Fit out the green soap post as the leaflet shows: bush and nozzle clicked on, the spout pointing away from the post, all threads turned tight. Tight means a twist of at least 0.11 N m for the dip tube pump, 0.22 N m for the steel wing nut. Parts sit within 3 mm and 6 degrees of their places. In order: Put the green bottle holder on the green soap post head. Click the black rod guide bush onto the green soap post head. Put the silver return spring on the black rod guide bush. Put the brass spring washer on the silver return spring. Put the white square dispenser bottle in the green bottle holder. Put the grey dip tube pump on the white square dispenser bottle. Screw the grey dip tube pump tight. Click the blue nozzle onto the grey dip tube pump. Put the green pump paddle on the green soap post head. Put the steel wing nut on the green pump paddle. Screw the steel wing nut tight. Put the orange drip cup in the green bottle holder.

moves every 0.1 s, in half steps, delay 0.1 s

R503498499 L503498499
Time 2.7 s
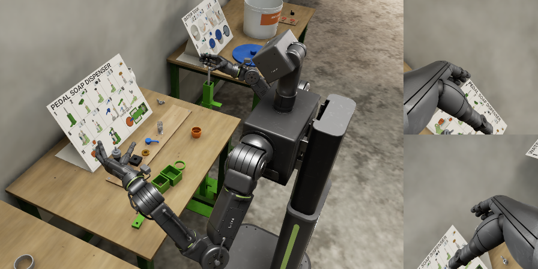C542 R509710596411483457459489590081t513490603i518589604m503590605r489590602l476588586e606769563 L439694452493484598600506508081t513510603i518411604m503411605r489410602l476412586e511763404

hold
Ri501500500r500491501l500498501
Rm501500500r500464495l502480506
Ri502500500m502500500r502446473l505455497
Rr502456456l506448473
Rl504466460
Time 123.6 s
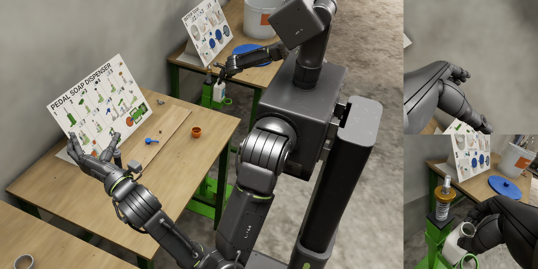C542 R527757633466594507520500598025t514519605i521557605m505557605r491536547l482535543e589676569 L440646407488484598599506513081t513510603i518411604m503411605r489410602l476412586e515715363

Rr500499503l500499503
Ri499502500r500499506l501499505
hold
R503494499r500500504l501499503
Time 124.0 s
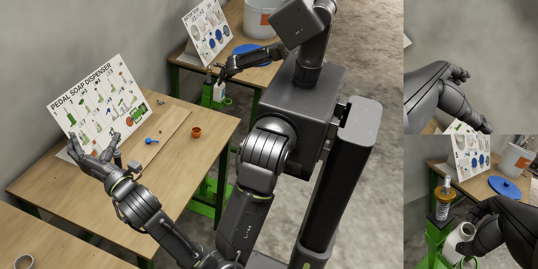C542 R527757633466594507520500598042t513512605i521566605m505566605r491534551l482533547e589676569 L441646407488484598599506513081t513510603i518411604m503411605r489410602l476412586e515715363

R508478498t500501500m500501501
R513458493l500500501
R511438483
R505424475502496501500
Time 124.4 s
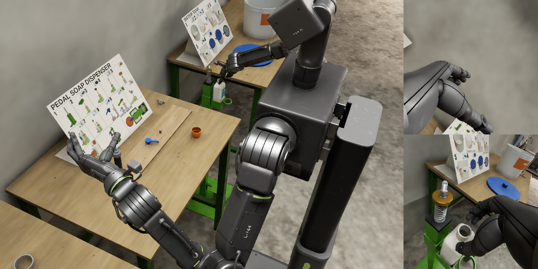C542 R528755633466594507520500598042t513512605i520566605m505567605r491534555l482533550e591674569 L440646407488484598599506513081t513510603i518411604m503411605r489410602l476412586e515715363

R493422464507488499500
R482426458515476497500
R469418444523466497500
R458406431525462496500
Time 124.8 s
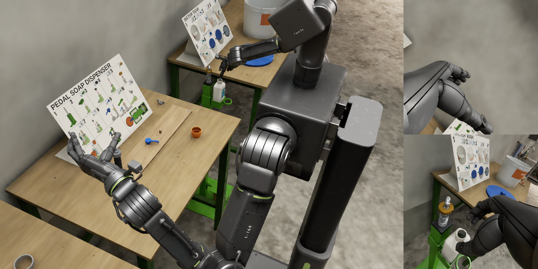C542 R527741628467594510512494599042t513512605i520566605m505567606r491534555l482533550e598668570 L441646407488484598599506513081t513510603i518411604m503411605r489410602l476412586e515715364

R452392421527460497500
R448386416527460497500
R449386414527458497500
R447386414526458494500
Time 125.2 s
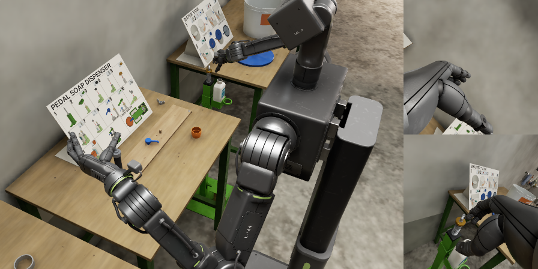C542 R519725616466593516490479597042t513512605i520566605m505567606r491534555l482533550e605662570 L441646407488484598599506513081t513510603i518411604m503411605r489410602l476412586e515715364

R449386414526458494500
R448386416528458495500
R447390414527458497500
R447396411527458497500
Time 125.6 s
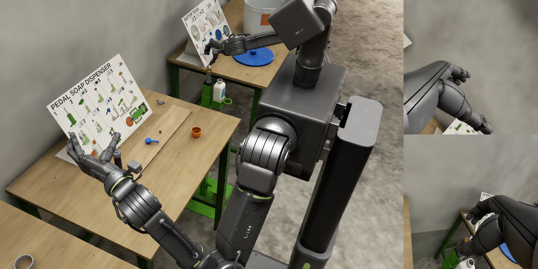C542 R511706602465591523467466588042t513512605i520566605m505567606r491534555l482533550e608658569 L440646407488484598599506513081t513510603i518411604m503411605r489410602l476412586e515715364

R444408407528458495500
R442420403526458494500
R435436395524458495500e457504511
R430450388519460495500
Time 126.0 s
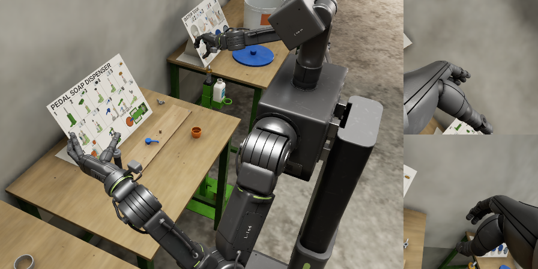C542 R501692588462588528447455572042t513512605i520566605m505567606r491534555l482533550e606657570 L441646407488484598599506513081t513510603i518411604m503411605r489410602l476412586e515715364

R425466380516462493500
R422478377516462493500
R421488374516462493500
R421494374516462493500e397526500
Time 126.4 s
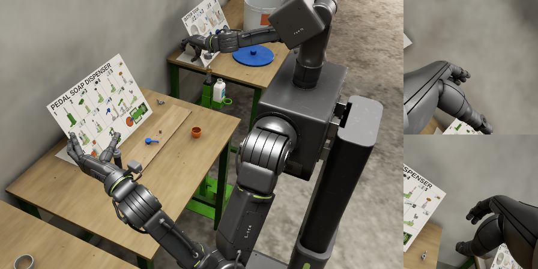C542 R488686569460587528431451554042t513512605i520566605m505567606r491534555l482533550e595660572 L440646407488484598599506513081t513510603i518411604m503411605r489410602l476412586e516714364

R422498372514464492500e390518496
R424498373514464492500
R424504373514462492500
R423508375517460491500
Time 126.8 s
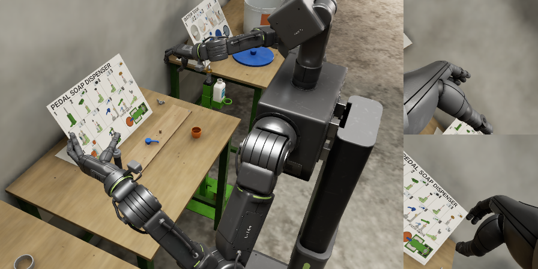C542 R476686551459587527421451537042t513512605i520566605m505567606r491534555l482533550e577664572 L440646407488484598599506513081t513510603i518411604m503411605r489410602l476412586e515715364

R422518377516460488500
R424528378517460486500e390512459
R426540381515460481500e393506454
R429552385515460477500e395504446
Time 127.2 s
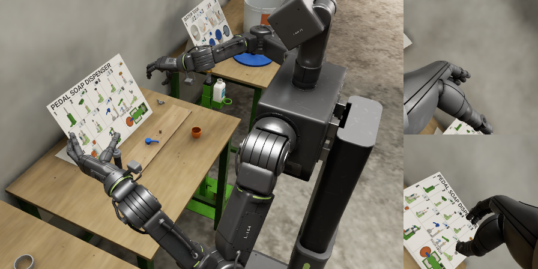C542 R461689528459588525411455511042t513512605i520566605m505567606r491534555l482533550e559666567 L440646407488484598599506513081t513510603i518411604m503411605r489410602l476412586e515715364

R431564390515460474500e403504444
R433572394515460474500
R434578397515460474500
R436580398516460472500
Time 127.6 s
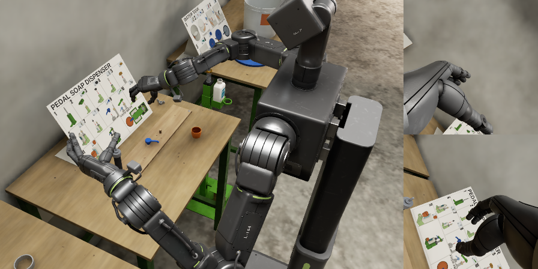C542 R450700510467591525406470488042t513512605i520566605m505567606r491534555l482533550e542667558 L440646407488484598599506513081t513510603i518411604m503411605r489410602l476412586e516715364

R436582400516460472500
R438580401516460472500
R441576408513462473500e425500401
R446568415511466476500e431500398
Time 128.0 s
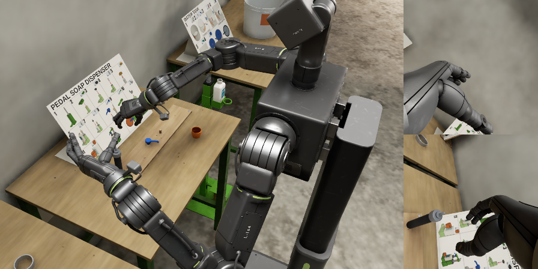C542 R440712496476593527407485467042t513512605i520566605m505567606r491534555l482533550e527669544 L440646407488484598599506513081t513510603i518411604m503411605r489410602l476412586e516715364

R457552433510474483500
R470538451507480488500
R485522473
hold
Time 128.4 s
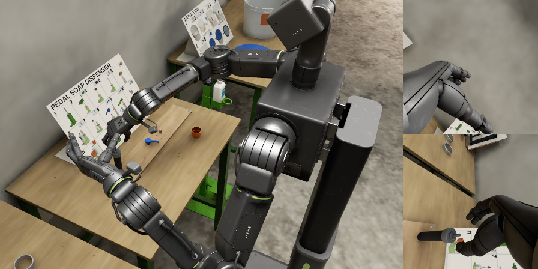C542 R432722483483594530413500450042t513512605i520566605m505567606r491534555l482533550e518669529 L440646407488484598599506513081t513510603i518411604m503411605r489410602l476412586e516715364

hold
hold
hold
hold
hold
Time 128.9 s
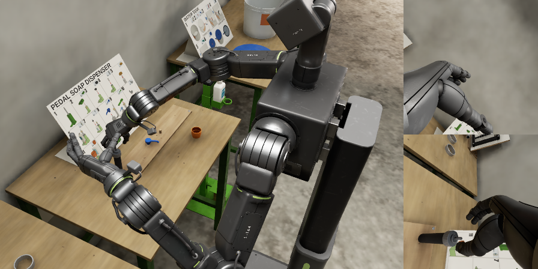C542 R431723482483594529414500449042t513512605i520566605m505567606r491534555l482533550e517669527 L440646407488484598599506513081t513510603i518411604m503411605r489410602l476412586e516715364

hold
R504500505
hold
hold
hold
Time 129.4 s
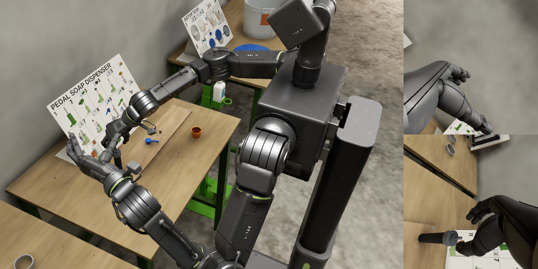C542 R431723483483594529414500449042t513512605i520566605m505567606r491534555l482533550e517669527 L440646407488484598599506513081t513510603i518411604m503411605r489410602l476412586e516715364

hold
R501516507t500498500i500502501m500502500
R497536514
R494554519i500502500
R490562522
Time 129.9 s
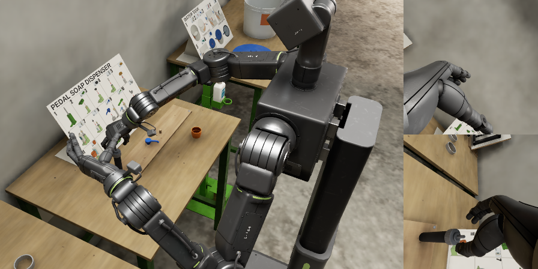C542 R431726483483594529414500449045t513511605i520568606m505568606r491534555l482533550e517670527 L440646407488484598599506513081t513510603i518411604m503411605r489410602l476412586e516715364

R491558520
R493548517
R499530511
hold
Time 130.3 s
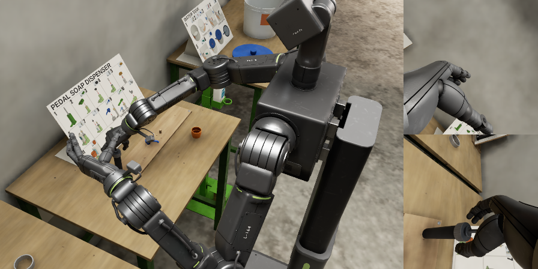C542 R429736487483594529414500449046t512510605i520569605m505569606r491534555l482533550e518675525 L440646407488484598599506513081t513510603i518411604m503411605r489410602l476412586e516715364

R503504502
hold
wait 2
Rt500505500i500495500m500495500
hold
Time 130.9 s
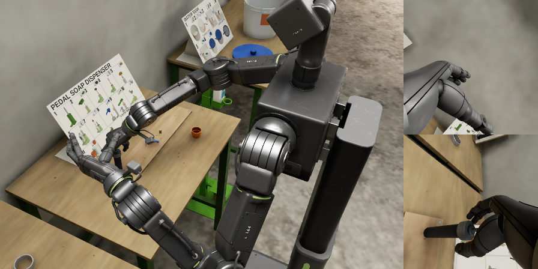C542 R429737487483594529414500449046t512510605i520569605m505569606r491534555l482533550e518676524 L440646407488484598599506513081t513510603i518411604m503411605r489410602l476412586e516715364

Rt500505500i500495500m500494500
Rt500504500i500495500m500494500
Rt500504500i500495500m500494500
Rt500504500i500495500m500494500
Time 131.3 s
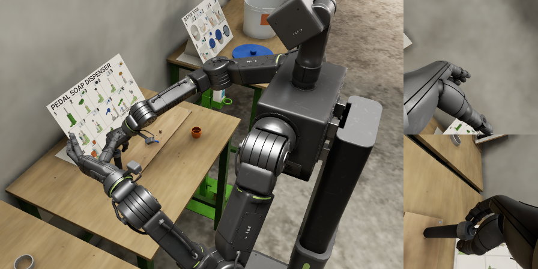C542 R429737487483594529414500449035t513516605i520563605m505562606r491534555l482533550e518676524 L440646407488484598599506513081t513510603i518411604m503411605r489410602l476412586e516715364

Rt500505500i500495500m500499500
Rt500505500i500501500m500500499
Rt500505499i500498500m500496499
Rt501513496i499494498m500491497r500500498l500500498
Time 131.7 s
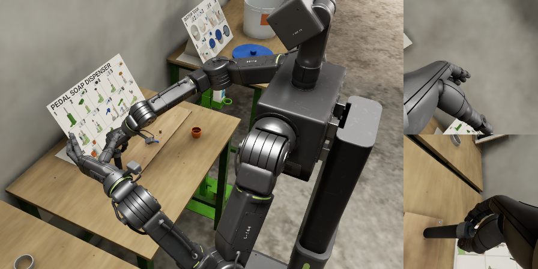C542 R428737487483594529414500449029t513519605i520560606m505560606r491534555l482533550e518676524 L440646407488484598599506513081t513510603i518411604m503411605r489410602l476412586e516715364

Rt502520493i499488497m499487495
Rt502521493m499487495r500500498l501500498
R503488502i499489497r500500498l501501498
R503468502r500500498
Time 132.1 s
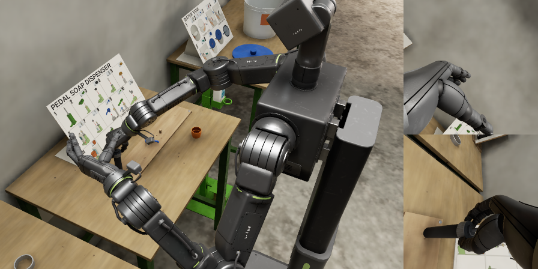C542 R428737487483594529414500449026t513521604i520559605m505559605r491534553l482533548e518676524 L440646407488484598599506513081t513510603i518411604m503411605r489410602l476412586e516715364

R503444502i498489497r500500498l500500498
R503426502r500500498l500500498e493458517
R503416502
R503410499t501521493r500500498l500501498
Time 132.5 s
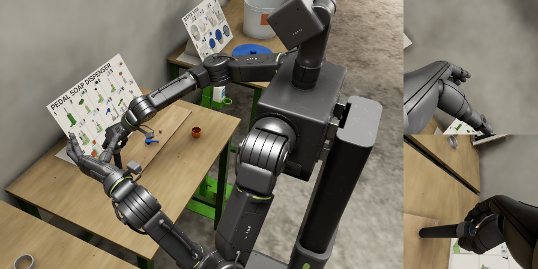C542 R429730487483594529414500449025t513520604i520559605m505558605r491534551l482533546e518673526 L440646407488484598599506513081t513510603i518411604m503411605r489410602l476412586e516715364

R503408499
R503406502r500501498l500501498
R505406503
R508406507501496503500
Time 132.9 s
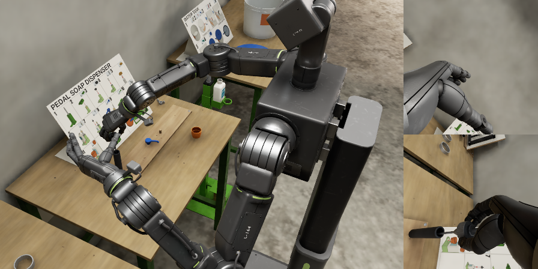C542 R428716487483594529414500449025t513520604i520559605m505558605r491534549l482534544e517665529 L440646407488484598599506513081t513510603i518411604m503411605r489410602l476412586e515715364

R517406514502488508500e511454534
R531402531505478516500r500501499e533454564
R547406547506468522500e551460586
R558416560505462524500e567470597
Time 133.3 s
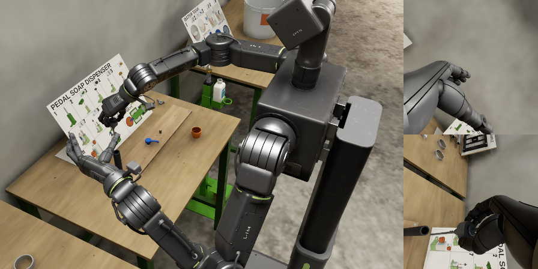C542 R430701489477593530417497445025t513520604i520559605m505558605r492535548l482535543e519658535 L440646407488484598599506513081t513510603i518411604m503411605r489410602l476412586e516715364

R568438572505458519500e578478598
R575466583507456508500
R574502585510452499500
R567540576510452494500
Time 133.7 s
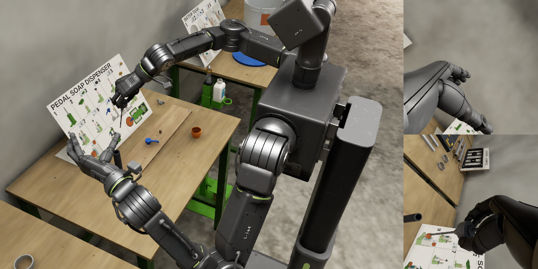C542 R439689500461588526432491428025t513520604i520559605m505558605r492536547l482535543e531653551 L440646407488484598599506513081t513510603i518411604m503411605r489410602l476412586e515715363

R555574565507450495500
R549600557505450496500
R542614548504450497500
R537616541505454498500
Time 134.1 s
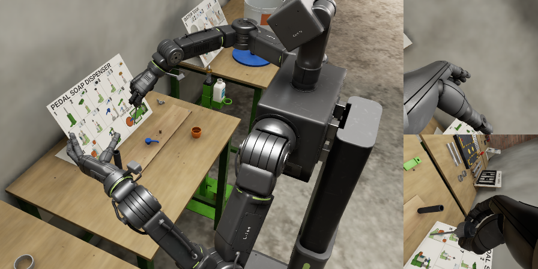C542 R449698510457588519454497411025t513521604i520559605m505558605r492536547l482535543e542658559 L440646407488484598599506513081t513510603i518411604m503411605r489410602l476412586e515715363

R532602534505462498500e522556501
R525580525504470497500e509538496
R516552516503480499500e505522496
R511528509e502516497
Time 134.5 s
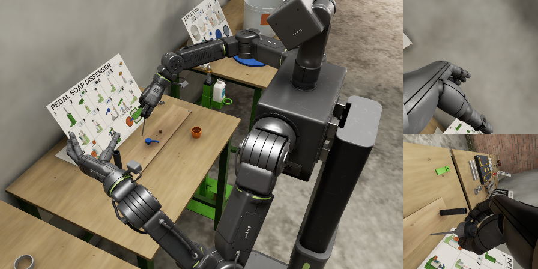C542 R454715516454588511476499403025t513521604i520559605m505558605r492536547l482535543e546668560 L440646407488484598599506513081t513510603i518411604m503411605r489410602l476412586e515715363

R505510503e501508498
hold
hold
hold
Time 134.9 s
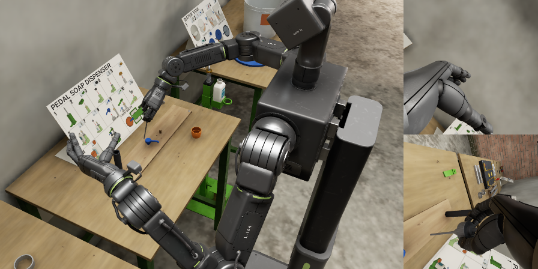C542 R455719517454588509480500402025t513521604i520559605m505558605r492536547l482535543e547670560 L440646407488484598599506513081t513510603i518411604m503411605r489410602l476412586e516715364

hold
B499497501
B498491502
B497484504
B495478506
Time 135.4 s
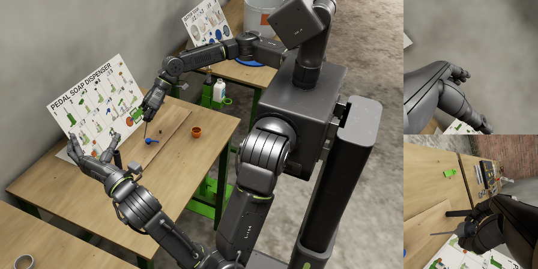C542 R455719517454588509481500402025t513521604i520559605m505558605r492536547l482535543e547670561 L441646407488484598599506514081t513510603i518411604m503411605r489410602l476412586e517715365

B493472508
B492466510
B491460512
B490455513
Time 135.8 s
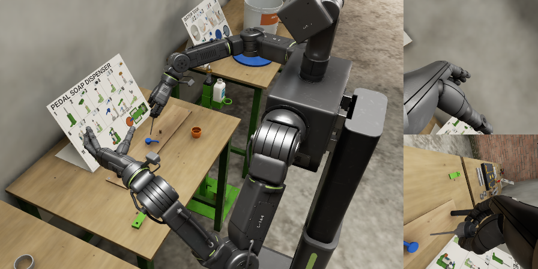C542 R461719524454588508483500401025t513521604i520559605m505558605r492536547l482535543e552670570 L450646414485484598599506516081t513510603i518411604m503411605r489410602l476412586e526715372

B489450515
Rt500521494i498488497m501489497 B488446516
B487442517
B486438518
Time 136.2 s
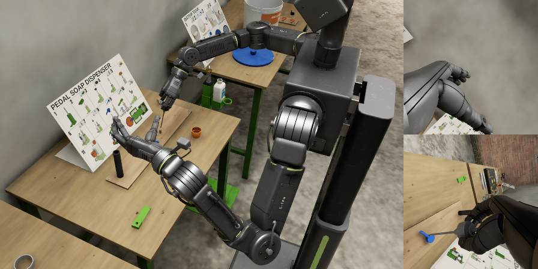C542 R471719536454588506487500401025t512520604i520559605m505558605r492536547l482535543e560670585 L464646425481484597598506520081t513510603i518411604m503411605r489410602l476412586e542715387

B486434519
B485432520
Rt504522493i499490497 B485430520
B484428520
